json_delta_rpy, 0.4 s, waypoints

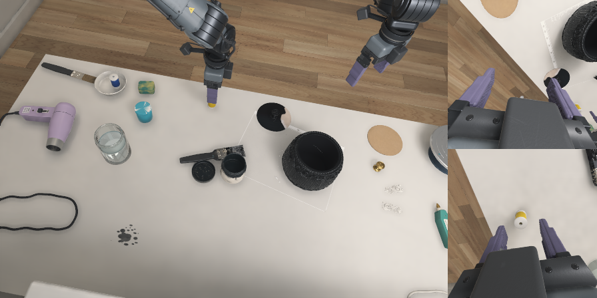R 163 -350 82, 0 0 -100, 76 -65 0, 58. L 392 -20 220, 0 0 -100, 0 -100 0, 94. Base. Camera 659 -675 799, -38 30 -88, 51 86 8

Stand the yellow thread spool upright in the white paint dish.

{"right": {"position": {"x": -6.4, "y": -0.7, "z": -50.1}, "rotation": {"roll": 0.0, "pitch": 0.1, "yaw": -0.1}}, "left": {"position": {"x": -0.4, "y": -0.3, "z": -0.1}, "rotation": {"roll": -0.1, "pitch": 0.0, "yaw": 0.0}}, "base": {"forward": -0.1, "left": -0.2, "turn_left": 0.0}}
